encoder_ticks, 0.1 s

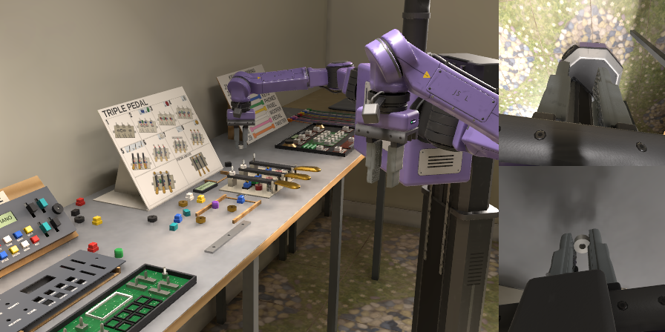R joints 100 102 74 93 56 101 -122, 367 -614 48, 1 0 -100, -99 14 -1, 17. L joints 101 103 111 123 2 -164 -43, 308 441 265, 0 0 -100, 61 -79 0, 27. Torso joints 689. Base. Camera 736 1379 597, -19 -94 -30, -98 20 0
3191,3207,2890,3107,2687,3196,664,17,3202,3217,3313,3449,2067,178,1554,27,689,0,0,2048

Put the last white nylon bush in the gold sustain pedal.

3156,3215,2975,3147,2657,3274,644,12,3203,3217,3312,3449,2067,179,1554,27,689,0,0,2048
